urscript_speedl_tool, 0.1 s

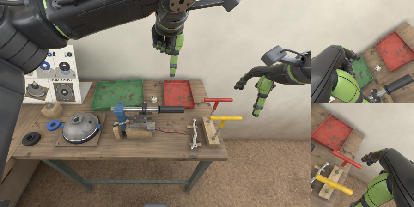R 281 307 308, -10 99 -4, 4 5 100, 96, tips 15 -12 123, 24 105 124, 6 106 125, -10 40 67, -21 39 60. L 47 225 385, 0 100 0, 0 0 -100, 72, tips 15 12 123, 15 -106 124, 6 -44 75, -10 -40 67, -21 -39 60. Base. Head 0 47. Camera 1357, 0 73 68, 100 0 0

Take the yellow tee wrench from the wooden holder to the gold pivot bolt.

speedl(in_tool([0.059, 0.003, 0.016, -0.07, -0.18, -0.07]), a=5) # right
rq_move(0) # right
set_thumb([0.000, 0.000, 0.000]) # right
set_index([0.000, 0.000, 0.000]) # right
set_middle([0.000, 0.000, 0.000]) # right
set_ring([0.000, 0.000, 0.000]) # right
set_little([0.000, 0.000, 0.000]) # right
speedl(in_tool([0.000, 0.000, 0.000, 0.00, 0.00, 0.00]), a=5) # left
rq_move(65) # left
set_thumb([0.000, 0.000, 0.000]) # left
set_index([0.000, 0.000, 0.000]) # left
set_middle([0.000, 0.000, 0.000]) # left
set_ring([0.000, 0.000, 0.000]) # left
set_little([0.000, 0.000, 0.000]) # left
set_base([0.000, 0.000, 0.00])
set_head([0.00, 0.00])
